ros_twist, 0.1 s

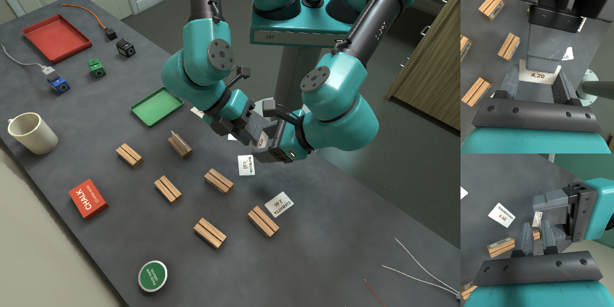R 727 -219 930, 18 68 -71, 19 69 70, 18. L 736 -186 912, -18 -69 -70, -97 25 0, 59. Camera 1085 -234 1412, -53 -5 -84, -9 100 0

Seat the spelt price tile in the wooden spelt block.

right_twist: {linear: {x: 0.008, y: 0.026, z: -0.017}, angular: {x: 0.00, y: 0.00, z: 0.00}}
right_gripper: {position: 0.014}
left_twist: {linear: {x: 0.000, y: 0.001, z: 0.000}, angular: {x: 0.00, y: 0.00, z: 0.00}}
left_gripper: {position: 0.057}
